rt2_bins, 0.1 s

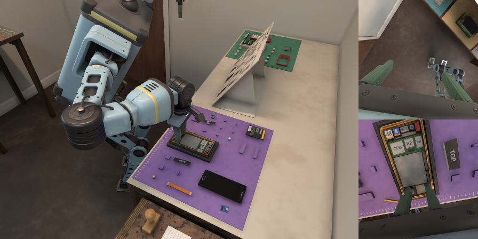R 340 -399 39, 0 0 -100, -46 -89 0, 30. L 345 429 209, 0 0 -100, 0 -100 0, 110. Base. Camera 332 -1022 689, 0 74 -68, 100 0 0

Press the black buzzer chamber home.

0 127 128 125 128 128 128 185 128 128 128 128 128 128 0 128 128 128
